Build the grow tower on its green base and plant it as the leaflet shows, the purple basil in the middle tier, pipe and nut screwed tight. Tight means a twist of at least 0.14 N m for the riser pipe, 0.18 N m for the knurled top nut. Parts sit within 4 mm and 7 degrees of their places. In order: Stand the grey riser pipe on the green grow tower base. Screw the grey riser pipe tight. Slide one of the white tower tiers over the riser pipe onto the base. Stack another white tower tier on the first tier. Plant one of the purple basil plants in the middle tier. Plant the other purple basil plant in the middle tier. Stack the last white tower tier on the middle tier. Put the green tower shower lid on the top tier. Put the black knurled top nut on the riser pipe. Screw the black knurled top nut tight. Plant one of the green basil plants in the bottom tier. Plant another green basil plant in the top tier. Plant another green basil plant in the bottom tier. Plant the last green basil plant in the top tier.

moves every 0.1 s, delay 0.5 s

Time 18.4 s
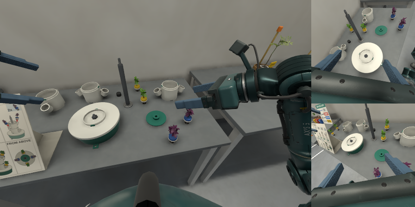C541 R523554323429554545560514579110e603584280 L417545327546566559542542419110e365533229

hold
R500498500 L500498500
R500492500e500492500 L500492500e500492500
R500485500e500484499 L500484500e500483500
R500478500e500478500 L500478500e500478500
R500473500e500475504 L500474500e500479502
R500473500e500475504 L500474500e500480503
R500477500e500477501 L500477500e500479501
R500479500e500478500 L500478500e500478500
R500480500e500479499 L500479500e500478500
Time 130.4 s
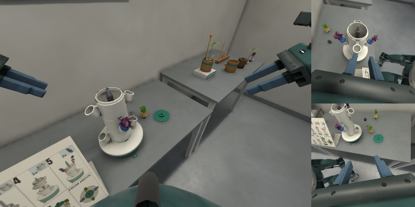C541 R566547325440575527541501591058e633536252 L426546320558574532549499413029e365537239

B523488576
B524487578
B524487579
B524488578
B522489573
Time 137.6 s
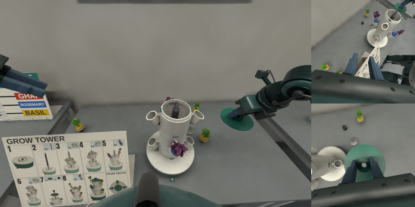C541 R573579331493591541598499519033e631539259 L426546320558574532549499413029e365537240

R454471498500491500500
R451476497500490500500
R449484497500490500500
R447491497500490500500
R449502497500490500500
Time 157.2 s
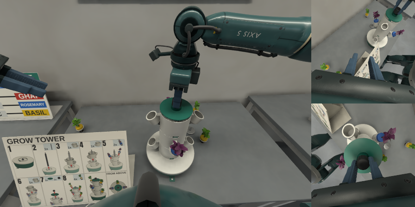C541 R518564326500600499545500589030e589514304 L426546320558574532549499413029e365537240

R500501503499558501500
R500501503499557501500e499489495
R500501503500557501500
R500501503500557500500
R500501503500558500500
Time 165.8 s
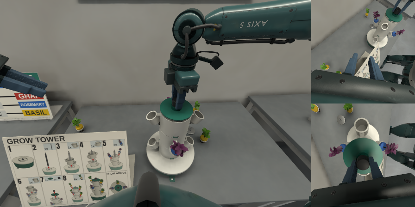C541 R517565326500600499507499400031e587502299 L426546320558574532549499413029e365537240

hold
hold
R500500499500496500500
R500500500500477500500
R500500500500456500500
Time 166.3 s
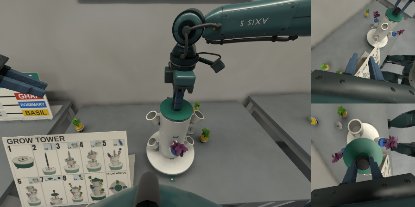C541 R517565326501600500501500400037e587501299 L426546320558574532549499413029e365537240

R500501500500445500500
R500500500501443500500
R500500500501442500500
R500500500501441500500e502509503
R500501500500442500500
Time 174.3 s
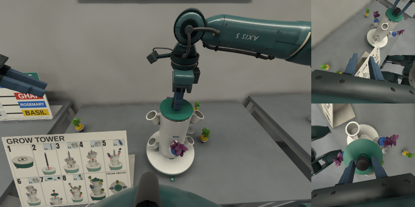C541 R517565327500600499487501599043e590519306 L426545320558574532549499413029e365537240

R500500500501455500500e499503501
R500500500500477500500
hold
R500500500500499500500
R500500500500500500482
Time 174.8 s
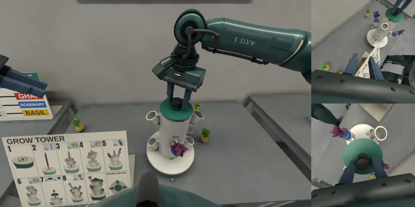C541 R517565326500600499408501539043e589523307 L426546320558574532549499413029e365537240

hold
hold
R500500500
hold
hold
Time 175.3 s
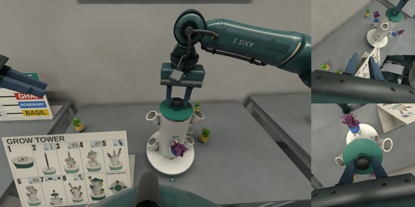C541 R517565326500600499400500509043e589523307 L426546320558574532549499413029e365537240

R500500500500512500494
R500500500500535500500
R500500500500552500500
R500500500499557500500
R499500500499558500500e499490498
R499500500499558500500
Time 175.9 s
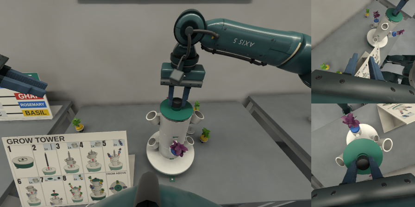C541 R517565326500600499401500511031e589523307 L426546320558574532549499413029e365537240

R499500501499558500500
R499500501499558500500
R499500501500558500500
R499500501500558500500e499489497
R499500502499559500500
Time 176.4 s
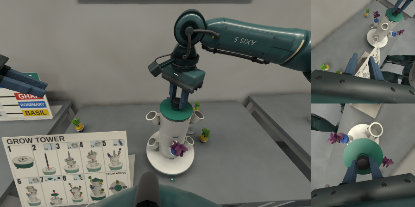C541 R517566326500600499449501586031e589519306 L426546320558574532549499413029e365537240

R499500502499559500500
R499499502500558501500
R499499503500558501500e499489496
R499499503500559501500
R499499503500559501500
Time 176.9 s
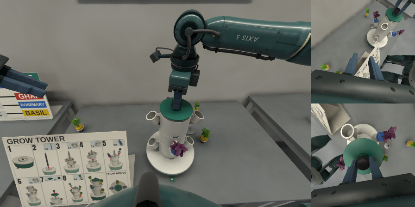C541 R518566326501600499549500587031e589515305 L426546320558574532549499413029e365537240

R500499503500558501500
R500499503500558501500
R500499503500558500500e498487495
R500499502499559500500
R500499502500559500500
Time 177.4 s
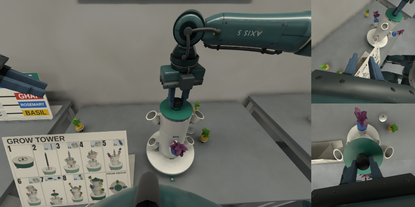C541 R517566326501600499600499501031e589510303 L426546320558574532549499413029e365537241

R500499502500559500500
R498499501500547501500
R497499501500524501500
R498499502
hold
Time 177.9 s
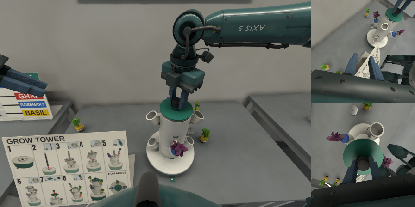C541 R517566326500600499552499414030e588505301 L426546320558574532549499413029e365537240

hold
R498499502500501501513
hold
R499500501500501500500
hold
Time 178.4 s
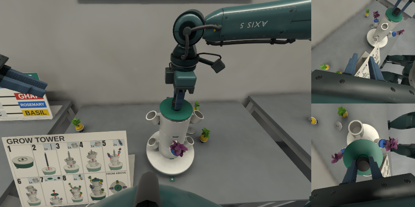C541 R518566326501600499503499400030e588502300 L426546320558574532549499413029e365537240

R500500500501488500500
R500500500501465500500e502504502
R500500500500449500500
R501501500500442500500
R500501500501442500500
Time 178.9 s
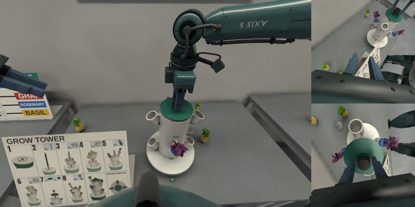C541 R517565326500600499501499400043e588502300 L426546320558574532549499413029e365537240

R500500500501443500500
R500500499501442500500
R500500500501442500500e501509503
R500500500501441499500
R500500500501442499500
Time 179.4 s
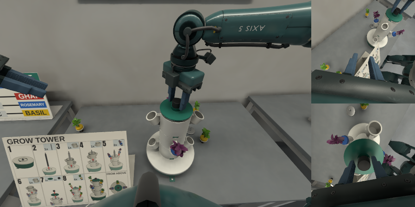C541 R517566327500600499575500434043e589507302 L426546320558574532549499413029e365537240

R500500500500455500500
R500500500500477500500
R500500500
hold
hold
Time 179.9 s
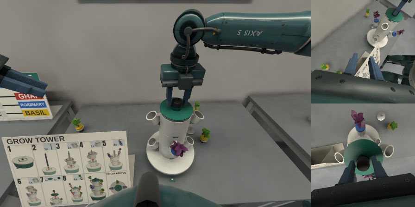C541 R517566326500600500595500533043e589513304 L426546320558574532549499413029e365537240

R500486500
R502474503
R512475515504504501500
R523487528508508502500e516495489
R531501538510511503500
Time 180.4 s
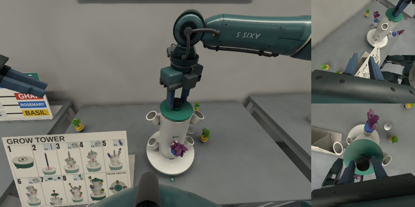C541 R517566326500600500586500551043e589514304 L426546320558574532549499413029e365537240

R532513540511512502525
R531523539511512502500
R530528537511511502500
R529533535510510502500
R527536533510509502500
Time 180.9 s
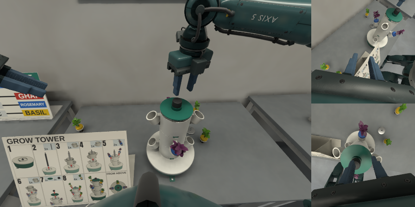C541 R525557336498600509591498542043e595511300 L426546320558574532549499413029e365537240

R525539531509509502500
R523541529509509501500
R522543527508508501500e506518499
R521544525508507501500e504518500
R520545524508507502500e503521501
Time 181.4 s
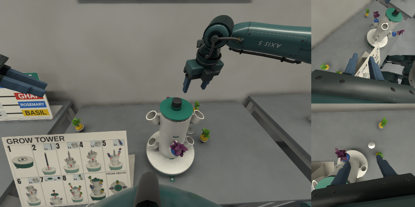C541 R541572356498596527597495523068e604520297 L426545320558574532549499413029e365537240

R519546523507507502500e501523502
R518546522507507501500e498521503
R517547521507506501500
R516548521506506501500
R516548520506506501500
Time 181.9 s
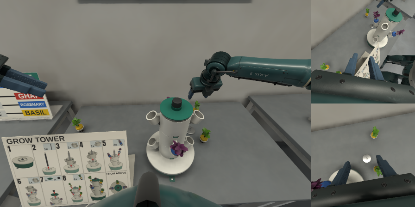C541 R552595369501591541600496508068e607531297 L426546320558574532549499413029e365537240

R515548519506505501500
R514547518506505502500
R512541515505504502500e487523505
R509532512504504501500
R505518507
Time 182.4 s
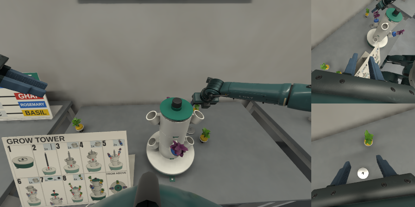C541 R561620381504587550600497496068e604543299 L426546320558574532549499413029e365537240

hold
hold
hold
R500505512
R500510524
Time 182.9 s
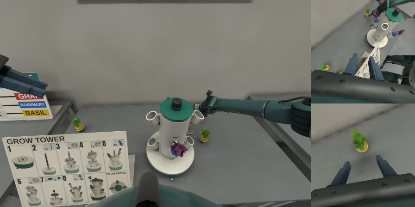C541 R567639387506583556599500489068e598554301 L426546320558574532549499413029e365537240

R501513531
R503513531
R503511526501500500500
R502508519
R501504511
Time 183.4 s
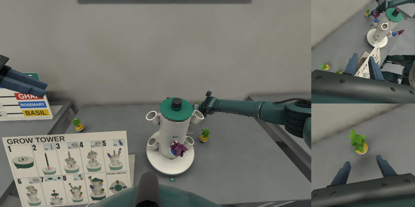C541 R567641392506583556599500489068e593557304 L426546320558574532549499413029e365537240

hold
hold
R500500500500500500460
R500500500500500500460
R500500500500500500460
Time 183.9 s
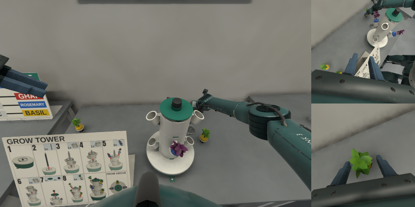C541 R568646403506583556599501489068e578565307 L426546320558574532549499413029e365537240

hold
R500500500500500500460
R500500500500500500460
R500500500500500500460
R500500500500500500462
hold
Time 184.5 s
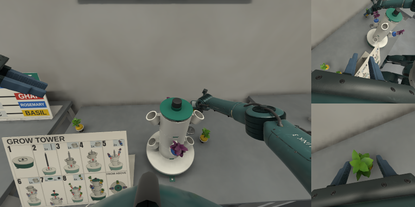C541 R568646403506583556599500489060e577565308 L426546320558574532549499413029e365537240

hold
R500485499
R498470497500499501500
R494459490501495505500
R487459479501491510500
R483463467502489513500
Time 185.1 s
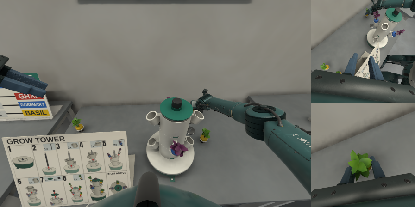C541 R568646403506583556599500489038e577565308 L426546320558574532549499413029e365537240

R481470458502488513500e549479473
R481477451501489511500
R482480447501491510500
R483482446501492509500
R484483444501492508500
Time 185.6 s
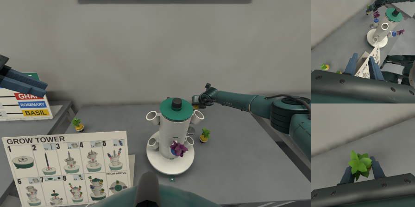C541 R564630398494582557600509498038e598552302 L426546320558574532549499413029e365537240

R485484444501493507500
R485484444500493507500e525493464
R485484445500494507500e521492466
R485485445501494507500
R485486445501494506500
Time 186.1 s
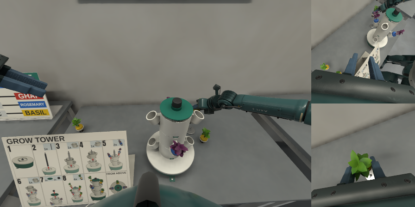C541 R556617372470576557595526514038e618546285 L426546320558574532549499413029e365537240

R486489449500494505500
R486501463500496504500
R486513478
R490513490500499501500
hold
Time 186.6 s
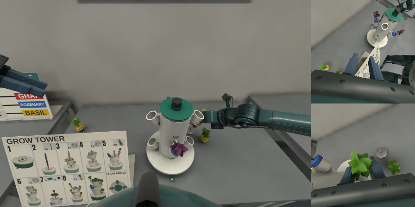C541 R549608343455571555590537525038e629544266 L426546320558574532549499413029e365537240

hold
hold
R500502501500500501500
R500504501501500502500
R497508501
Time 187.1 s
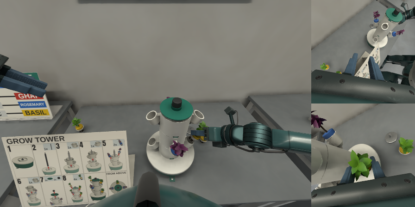C541 R543610329450568553586541529038e630546262 L426546320558574532549499413029e365537240

R495512500
R493514499
R494513499
R495510500
R496508500
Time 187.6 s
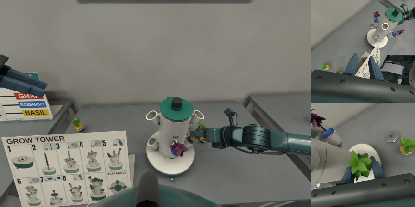C541 R542612330448567554586542530038e630547263 L426546320558574532549499413029e365537240

hold
hold
R500502500499500500520
hold
hold
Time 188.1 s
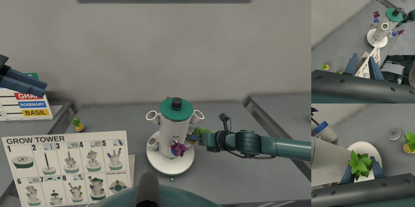C541 R539617330448567554586542530038e628551266 L426546320558574532549499413029e365537240

hold
R501498498
R508490492
R515480485
R521472478
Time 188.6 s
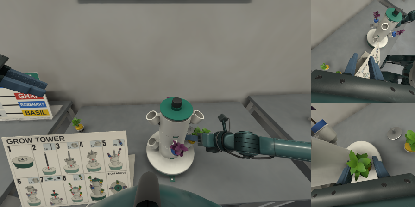C541 R539618330448567553586542530058e628551266 L426546320558574532549499413029e365537240

R523469476
R524466482500500498500
R524465490500500495500
R525473504500500490500
R526486516500500484500
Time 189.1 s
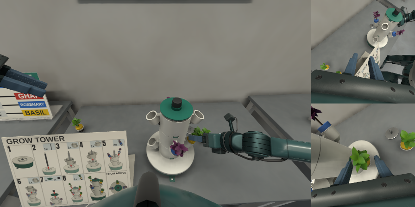C541 R545611324449567553586542530058e632545256 L426546320558574532549499413029e365537240

R526513522500501482500
R523538521500501484500
R519552517500501487500
R516556514501501489500e495512529
R514557511501500490500
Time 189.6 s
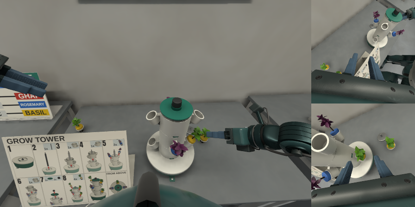C541 R558597322459574553591529530058e634538242 L426546320558574532549499413029e365537240

R512555510500500492510
R509550507499501493500
R507540505500500495500
R504522503
R502508501500500499500
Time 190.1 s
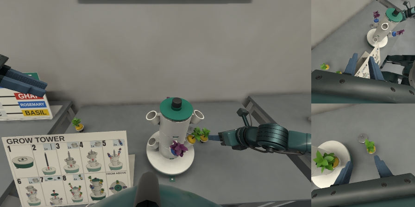C541 R568621331477581555595507529058e632544256 L426546320558574532549499413029e365537240

R500500500
hold
hold
hold
R497505512501500500500
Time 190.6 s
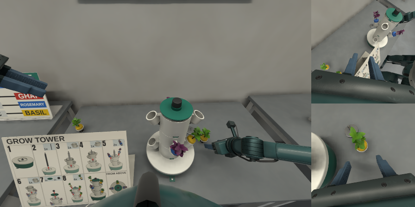C541 R571638333483582554596501529068e629551264 L426546320558574532549499413029e365537240

R493510524
R491514530e486510527
R491513529e485509526
R493511525e486508522
R495508518
R497505510
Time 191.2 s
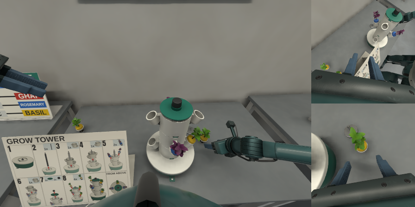C541 R570639336484582555596500529068e627553268 L426546320558574532549499413029e365537240

hold
R500500500
R501499500500500500460
R500500500500500500460
R500500500500500500460
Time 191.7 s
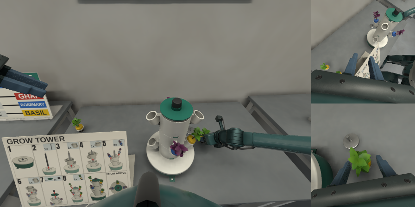C541 R566645349483582555596500529068e621557277 L426546320558574532549499413029e365537240

R500500500500500500460
R500500500500500500460
R500500500500500500460
hold
hold
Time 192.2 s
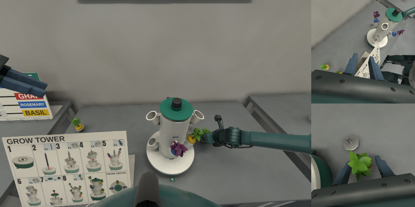C541 R566646349483582555596500529053e621557277 L426546320558574532549499413029e365537240

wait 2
R500485500
R500469500
R500454500
R500447500e511475489
R499443500e510474489
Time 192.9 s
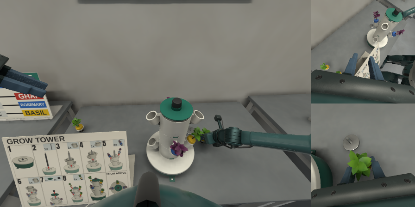C541 R566646349483582555596500529037e621557277 L426546320558574532549499413029e365537240

R498443498499502501500
R495444495498506503500
R492445492498509505500
R489451489497513507500
R486456487496516509500
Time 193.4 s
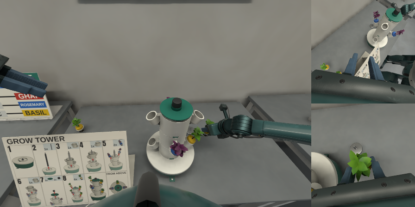C541 R566622349484582555596500529037e626546272 L426546320558574532549499413029e365537240

R485461485495517510500
R485465485495517509500e498489505
R485467485496517509500e497488507 Le500500500
R485468486496517509500
R485468485495517509500
